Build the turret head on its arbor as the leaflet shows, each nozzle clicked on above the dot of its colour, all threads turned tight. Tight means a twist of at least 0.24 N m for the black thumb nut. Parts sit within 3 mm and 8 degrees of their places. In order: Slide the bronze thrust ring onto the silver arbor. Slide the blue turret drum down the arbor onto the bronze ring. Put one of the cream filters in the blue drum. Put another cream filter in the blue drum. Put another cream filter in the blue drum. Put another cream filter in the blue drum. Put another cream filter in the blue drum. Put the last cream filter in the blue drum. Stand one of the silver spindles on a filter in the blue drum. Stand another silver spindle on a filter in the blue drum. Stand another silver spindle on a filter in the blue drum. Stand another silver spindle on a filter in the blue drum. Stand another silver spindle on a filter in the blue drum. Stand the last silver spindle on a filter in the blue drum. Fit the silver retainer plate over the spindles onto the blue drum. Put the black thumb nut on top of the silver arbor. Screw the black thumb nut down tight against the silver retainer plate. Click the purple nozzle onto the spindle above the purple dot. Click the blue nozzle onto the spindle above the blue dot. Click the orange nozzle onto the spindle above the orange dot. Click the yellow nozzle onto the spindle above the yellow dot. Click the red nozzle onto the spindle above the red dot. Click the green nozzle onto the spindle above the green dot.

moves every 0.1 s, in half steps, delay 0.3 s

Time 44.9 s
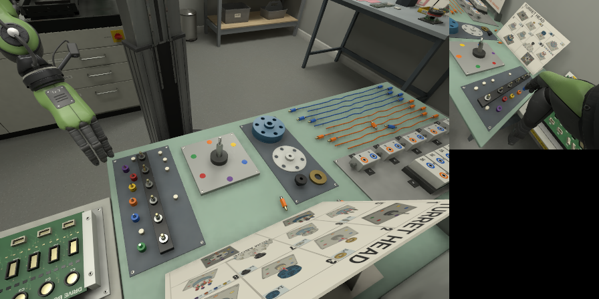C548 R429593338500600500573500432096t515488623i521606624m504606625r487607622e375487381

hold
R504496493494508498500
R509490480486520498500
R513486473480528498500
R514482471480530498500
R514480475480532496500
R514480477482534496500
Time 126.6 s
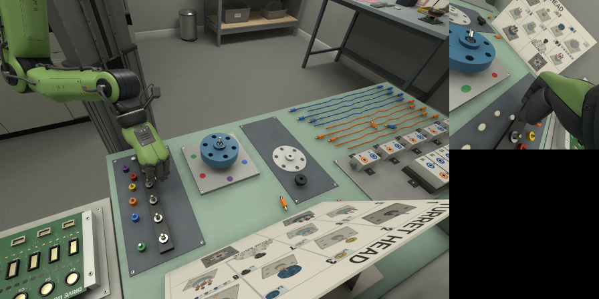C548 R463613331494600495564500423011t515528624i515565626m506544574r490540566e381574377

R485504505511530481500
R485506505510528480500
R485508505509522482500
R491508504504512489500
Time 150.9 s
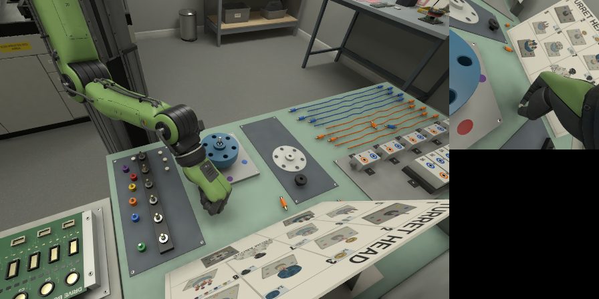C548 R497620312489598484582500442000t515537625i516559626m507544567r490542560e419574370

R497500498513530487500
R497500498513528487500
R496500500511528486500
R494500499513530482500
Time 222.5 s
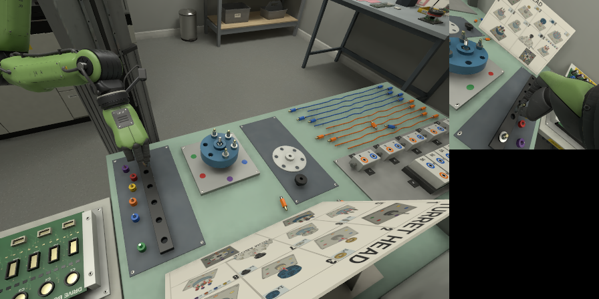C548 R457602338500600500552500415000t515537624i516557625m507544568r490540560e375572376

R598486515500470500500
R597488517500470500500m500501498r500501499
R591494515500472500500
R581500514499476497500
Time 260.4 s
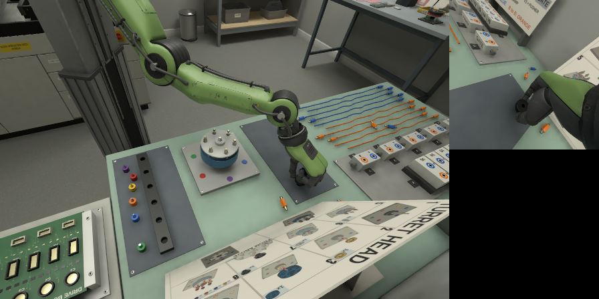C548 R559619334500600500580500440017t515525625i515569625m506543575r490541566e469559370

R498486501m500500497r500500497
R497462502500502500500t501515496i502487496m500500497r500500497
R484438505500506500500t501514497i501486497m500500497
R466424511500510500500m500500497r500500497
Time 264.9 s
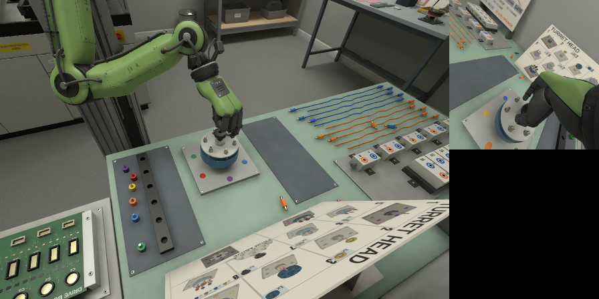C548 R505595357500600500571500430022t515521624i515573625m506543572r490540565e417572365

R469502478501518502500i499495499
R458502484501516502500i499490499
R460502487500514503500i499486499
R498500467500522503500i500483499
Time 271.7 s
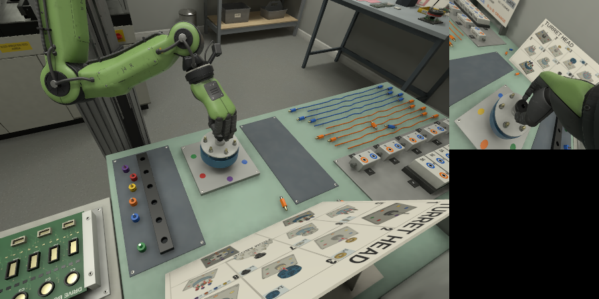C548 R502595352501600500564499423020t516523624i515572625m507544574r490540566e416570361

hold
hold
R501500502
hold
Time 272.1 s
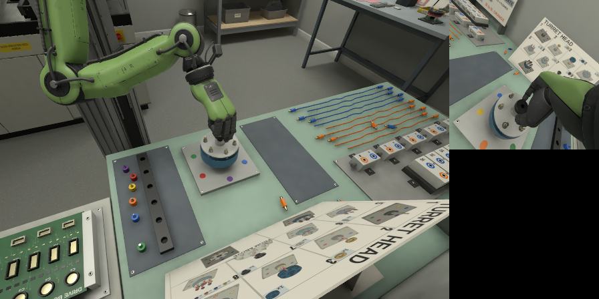C548 R502595352500600500564500423021t515521624i515572625m507544574r490540566e416570361

hold
R501498502500500500500
hold
R508500507500494500500
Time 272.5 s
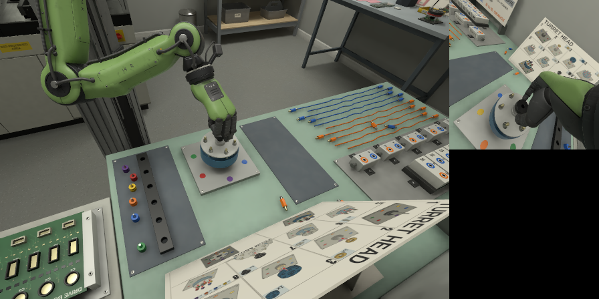C548 R502595352500600500564500423021t515521624i515572625m507544574r490540566e416570361

R522500519500486500500
R519500528500480500500
R500498533500482500500
R480500523500492500500
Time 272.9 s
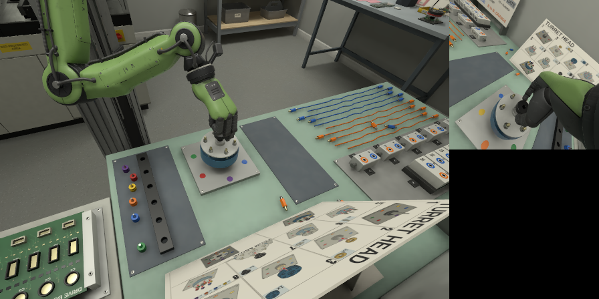C548 R503595353500600500566500425021t515521624i515572625m507544574r490540566e416571362

R471500502500504500500
R472500486500512500500
R472502479501516502500i499499500
R463504480501516502500
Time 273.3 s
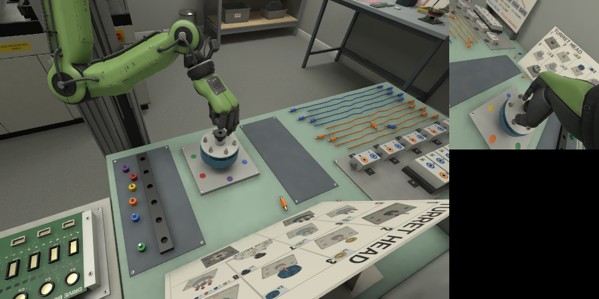C548 R502595358500600500572500430022t515521624i516573625m507544574r490540566e414572365

R455502486500514503500i498490499
R475500476500518503500i498485499
R520500450500528500500i500482498
R552500449500524500500i501492499
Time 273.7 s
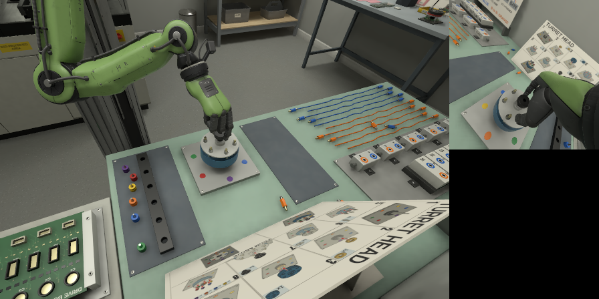C548 R498595355501600500566500425028t515522624i515585626m506544574r490540566e411570361

R550500477500504500500i500501500
R535500506500488500500i500504501
R526498518499482498500t507506501
R532498516499484498500t511509500
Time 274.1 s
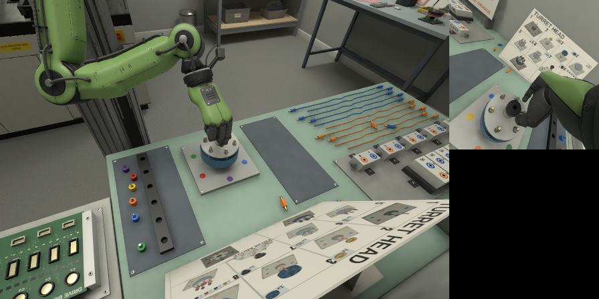C548 R502596347499600500555501416026t509516624i515568625m507544574r490540566e418569359

R540500507499488498500t513512500i500501500
R523500520499486498500t512516499
R479500548500476500500t506519498
R448500551500480500500t500507499
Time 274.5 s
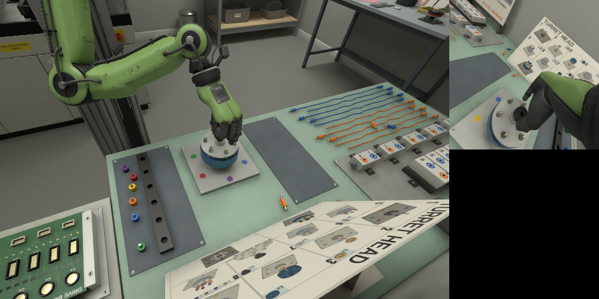C548 R508595351500600500564500423033t515510625i515572625m507544574r490540566e422571362

R450498523500496500500t496498500
R466498495500510500500t495495501
R473504480501516502500t496495501
R466504481501516502500i498491499
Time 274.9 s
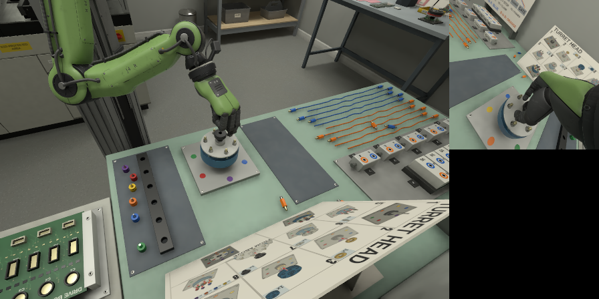C548 R502595358500600500572500430019t519526624i516576626m507544574r490540566e415572365

R456502488501512502500i499488499
R474502479500518500500i500484499
R521500452500528500500i501482498
R553498448498524501500i500495499
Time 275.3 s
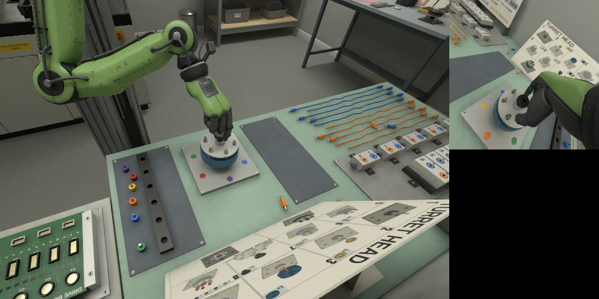C548 R497596354500600500565500424027t515521625i514583626m506544574r490540566e410569360

R552500476500504503500i500503500
R534500505500488500500i500505501
R526498518500482497500t506507500
R532498516499484498500t511509500
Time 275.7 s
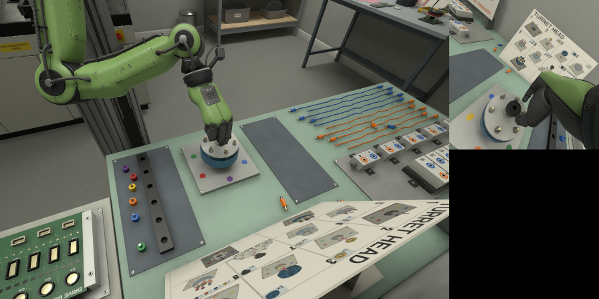C548 R503596347499600500555501416026t509515625i515569625m507544574r490540566e418569359

R542500509500488500500t513511500
R524500519499486498500t513516499
R480500547499476498500t508520498
R447502552500480500500t501509499
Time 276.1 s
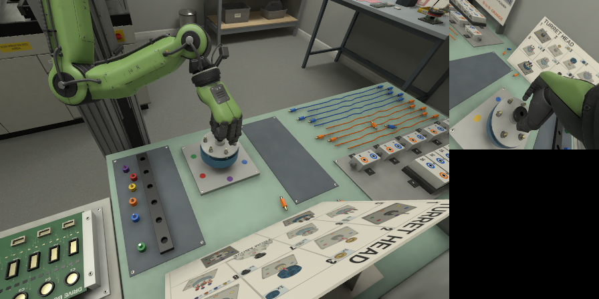C548 R507596350499600500564501423034t513509625i515572625m507544574r490540566e422571363

R448498524502496499500t497498500
R466498495500510500500t495494501
R473504480500516503500
R464504479501516502500i499491499
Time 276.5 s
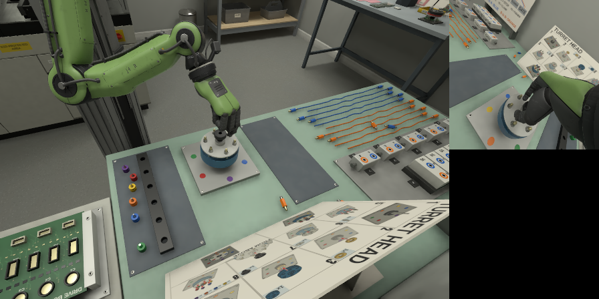C548 R503596358500600500572500431016t520528623i515573626m507544574r490540566e416572365

R455502486500512500500i498488499
R474500479500516500500i499484498
R522498453501528502500i501482498
R554500449501526502500i501494499
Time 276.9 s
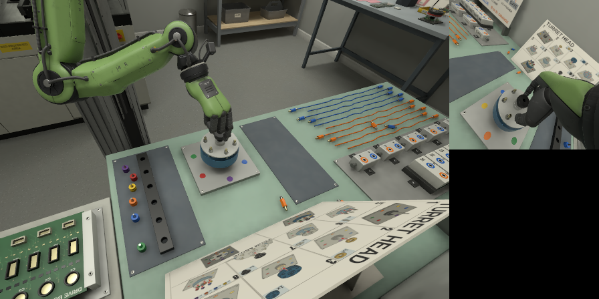C548 R498596354501600500566500425027t515522624i515584626m506544574r490540566e411570361

R552502476501506502500i500502501
R534500505500488500500i500505501
R526496518499482498500t507507500
R532498516499484498500t511509500
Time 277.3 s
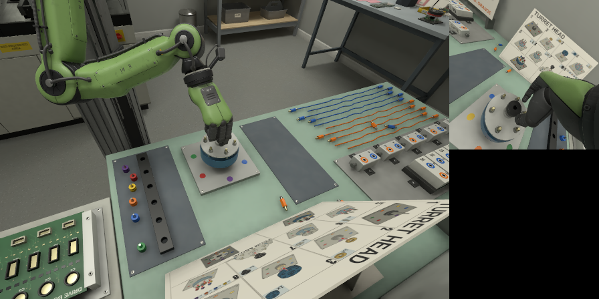C548 R502596347499600501555501416026t509515624i515568625m507544574r490540566e418569359

R540500507499488498500t512512500i500501500
R523500518499486498500t511516499
R480500547500476500500t505519498
R450500553500478500500t500508499
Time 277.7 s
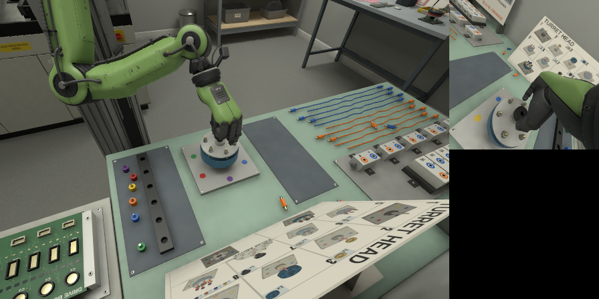C548 R508596351500600500564500423032t515511625i515572625m507544574r490540566e422571363

R449498526499494498500t497498500
R465500494500510500500t496494501
R473504480501518502500t496494501
R466504481501516502500i499492499
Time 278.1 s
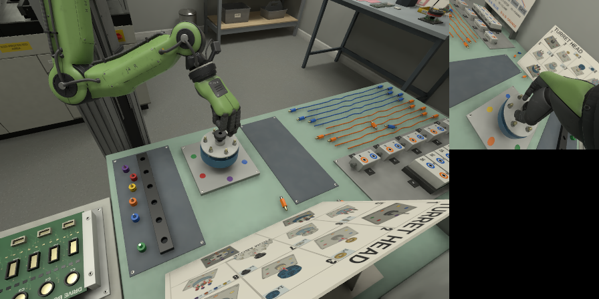C548 R502595358501600500572499431018t519527624i516575626m507544574r490540566e414572365

R456502488501512502500i498489499
R474502479500516503500i499484499
R521500452500528500500i500482499
R553500448500524500500
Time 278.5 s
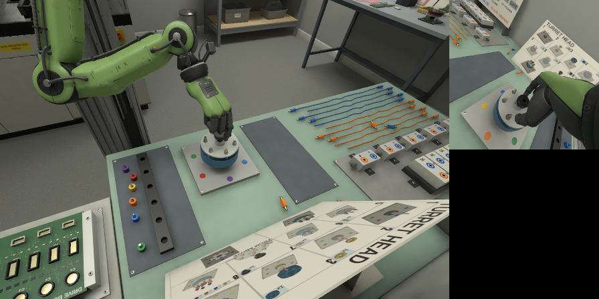C548 R498596355501600500566500425028t515521625i516584626m506544574r490540566e411570361

R550500477501506502500i500501500
R534500505501488502500i500505501
R526498518499482498500t506507500
R532498516499484498500t511509500i500503500
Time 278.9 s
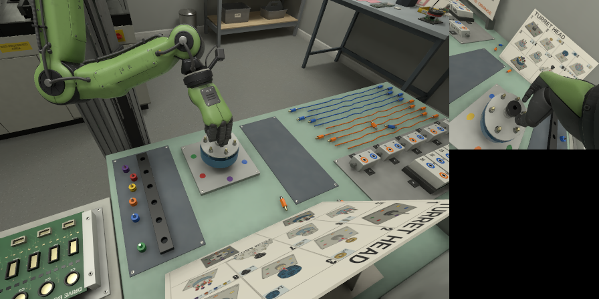C548 R502596347500600500554500416023t512517625i515567625m507544574r490540566e415568358

R542498509499488498500t513512500
R530498513500488497500t514515499
R499500528500484497500t511521498
R468502527500490500500t503512498
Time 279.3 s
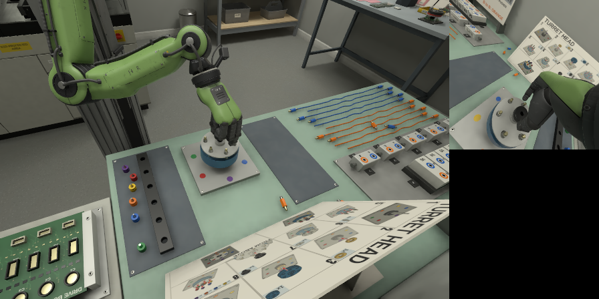C548 R507596350499600500564501423035t511508625i515572625m507544574r490540566e422571363

R455498504500506500500t497499500
R465498486500514500500t495494501
R486502488500510500500t495494501
hold
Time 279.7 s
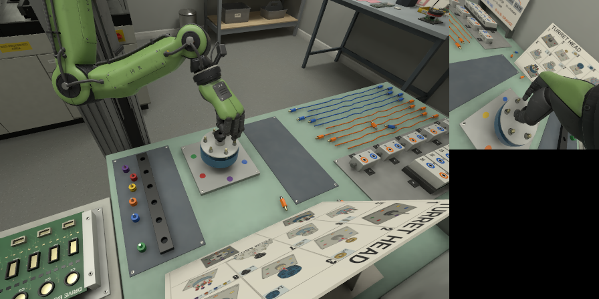C548 R505596354500600500569500427015t521528623i515572625m507544574r490540566e419572364

hold
R500498503t499499500
R500500503497492502500
R502504503493480508500
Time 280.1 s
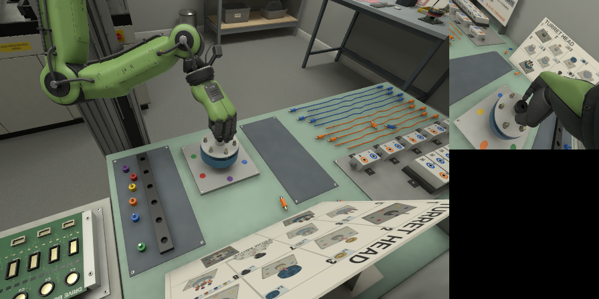C548 R502596352500600500564500423021t516522624i515572625m507544574r490540566e416570361

R502506503490472513500
R504502505487468512500
R502500503486468511500
R501500504486468511500
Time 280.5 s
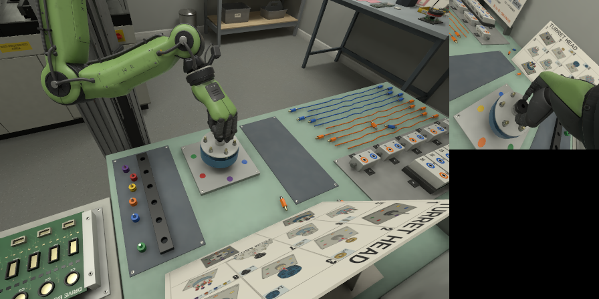C548 R502597352495600495573500431022t515522624i515572625m507544574r490540566e416571362

R501500504484466509500
R501500504484466509500
R501500504485468506500
R501502504485468506500
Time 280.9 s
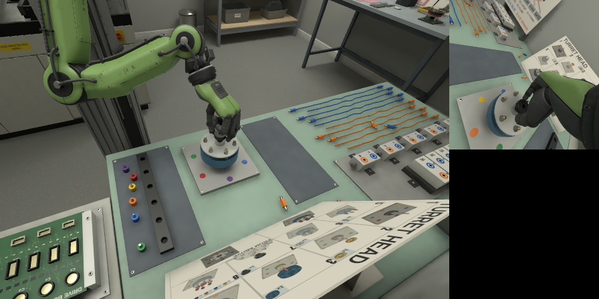C548 R502597353490598483587500451022t515522624i515572625m507544574r490540566e416571363

R499502506484468505500
R499502506484468505500
R498500504482468503500
R498500504482468503500
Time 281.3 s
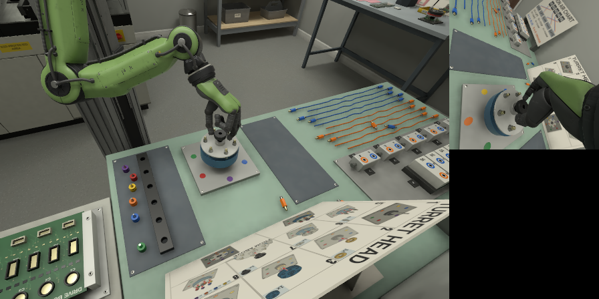C548 R502597353491595471595500469022t515522624i515572625m507544574r490540566e414571364

R498502504484472502500
R498502504487478500500
R500500503492486499500
hold
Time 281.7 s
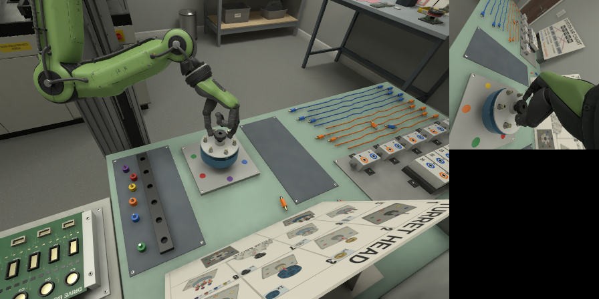C548 R502597353496591458600500492022t515522624i515572625m507544574r490540566e410571364

hold
R500502500500500500500
hold
Rt500505500i500495500
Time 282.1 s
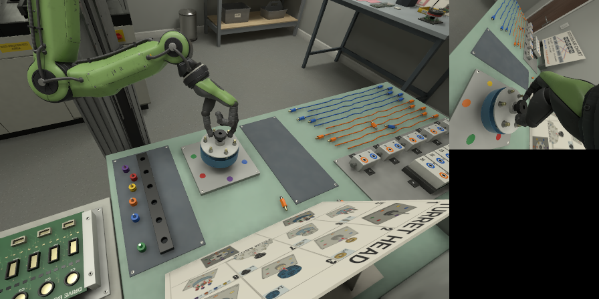C548 R502597353501588453600500501022t515522624i515572625m507544574r490540566e408570364

hold
Ri500495500
R501498502t500499500
Rt501516496i502484496m500500498r500501499
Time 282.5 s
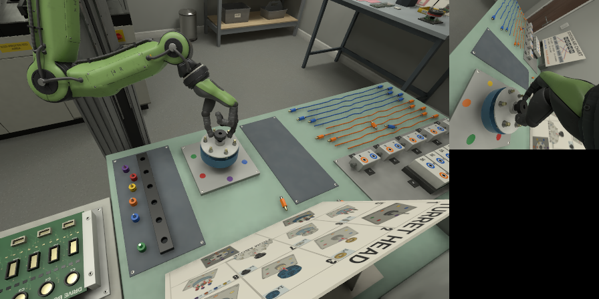C548 R502597353501588453600500501019t515523624i515570625m507544574r490540566e407570363

Rt503533488i505469487m500500497r500500497
Rt506545479i508459478m500500497
Rt504541482i506463481m500500497r500500497
R500500500503506500500t505542481i506462480m500500497r500500497
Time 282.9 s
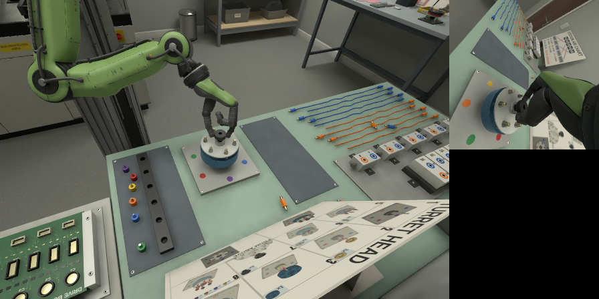C548 R502597353501588453600500501016t515525624i515566625m507544573r490540565e408570364

R502500499510518500500t503535485i505467485m500500497
R502498496517528500500t503528490i504474490m500500497r500500497
R502498496519534498500t503521494i502481494m500500497
R502498496518534497500m500500497r500501497
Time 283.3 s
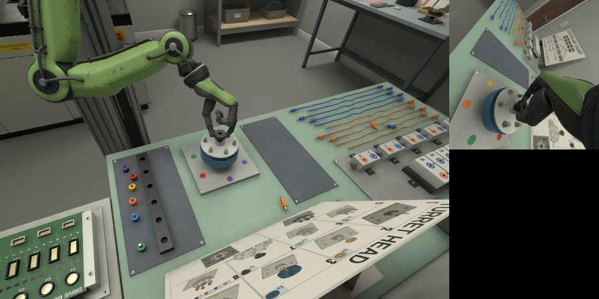C548 R502597353498590456600500496014t515526624i516566625m507544569r490540561e409571364

R502500496518532497500t505526491i500477491m500500497
R499500496516532495500t506531489i503472489m500500497r500501498
R499498496516534495500t508535486i505469487m500501498r500501499
R499498496516534495500t509539483i504465483
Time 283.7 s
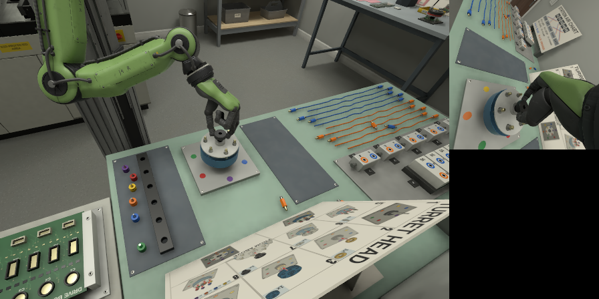C548 R503597353491595470596500472015t513525624i516566625m507544565r490541557e413571364

R499500496515534494500t510542480i504461480r499501499
R498498497514534492500t511544478i508461479r499501499
R496498495514534489500
R496498495514534489500r500501500
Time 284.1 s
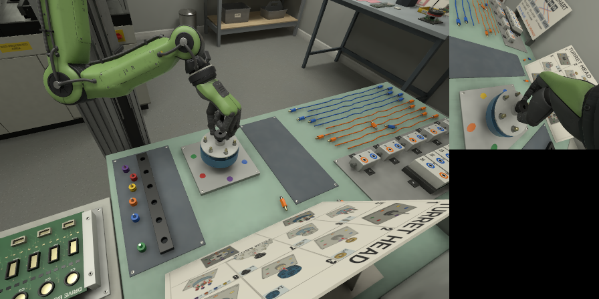C548 R503597353490598483587500450014t511526624i516565625m507545563r490542556e416571363

R496498495513532488500
R496498495513532488500
R496500495514532485500
R495500496514532485500
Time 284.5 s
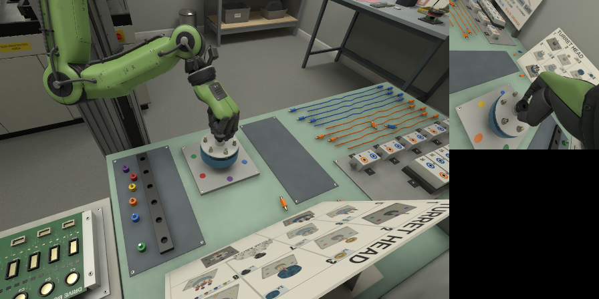C548 R502597353495600494574500433014t512527624i515566625m507545563r489543556e416571363

R495500496514530482500
R495500496511526484500t513542479
R496500498506514491500
R499500498503506498500
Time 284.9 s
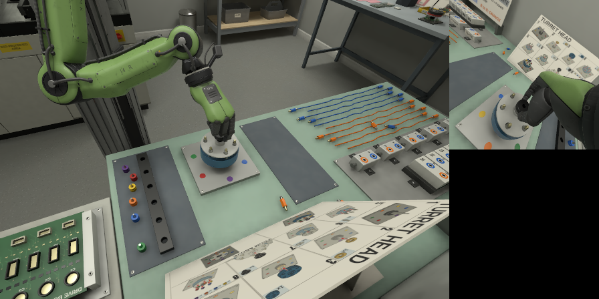C548 R502597353505600504558500418013t511528624i515567625m507545563r489543556e414570361

R499500498
Rt514542479
hold
hold
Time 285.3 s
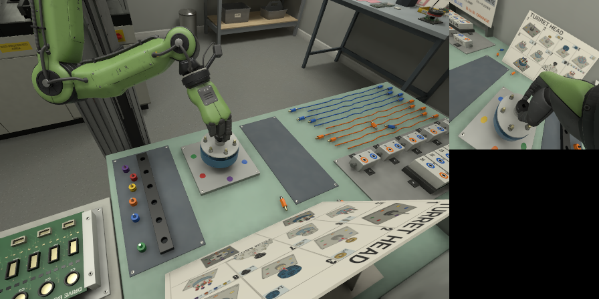C548 R502597352512599507550500414013t511528624i515566625m507545563r489543556e412569361

Rt508523492i503478492
Rt499500500i500499500
Rt500499500i500502500
Rt500498500i500503500
Rt500497500i500503500
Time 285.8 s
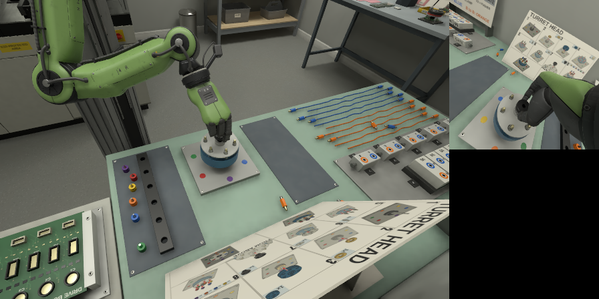C548 R502597352512599507551500414014t511527624i515567625m507545563r489543556e412569360

Rt501494500i500504500m500499503r500499502
Rt503495500i500504500m500499506r500499505
Rt504498500i500501500m500498507r500499505
Ri500499500m500499507r500499505
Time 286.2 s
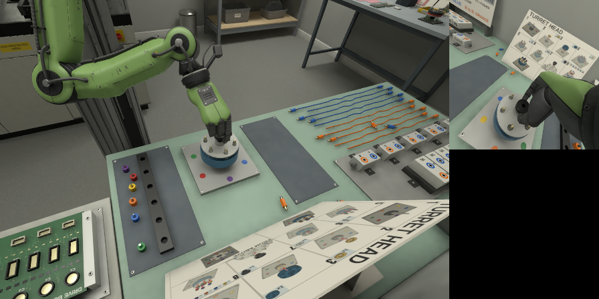C548 R502597352512599507550500413018t511524624i515570625m507545563r489543556e412569360

Rr500499505
Rm500501503r500499504
R500498500500500500500r501499503
hold
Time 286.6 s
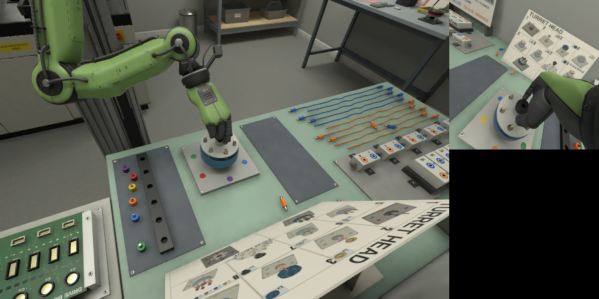C548 R502597352512599507550500413022t514520624i515572625m507543572r490542562e412569360

R501500502498494504500
R502500503491482512500
R504500502488474517500
R504500502486470518500
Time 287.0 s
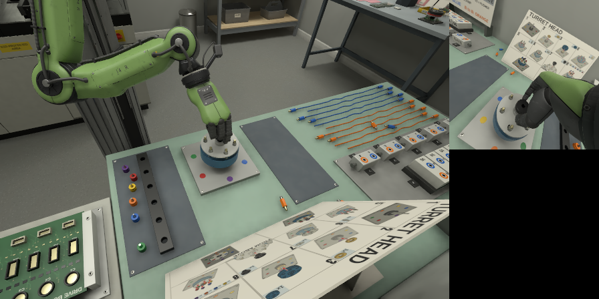C548 R502597352512599507550500413022t514521624i515572625m507544574r490541566e412569360

R504500502488470517500
R502500503488470514500
R501500504487468512500
R501500504486468511500
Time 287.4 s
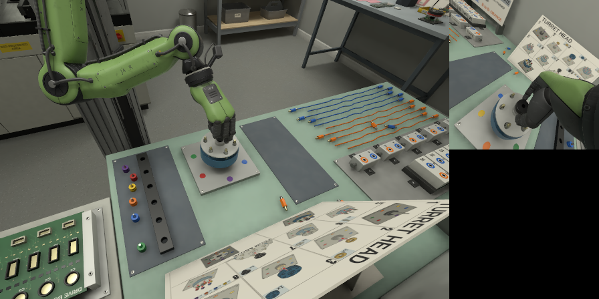C548 R502597352500600500566500424023t514521624i515572625m507544574r491540566e416570362

R501500504486468511500
R501500504486466511500
R502500506484466509500
R501500504485468506500
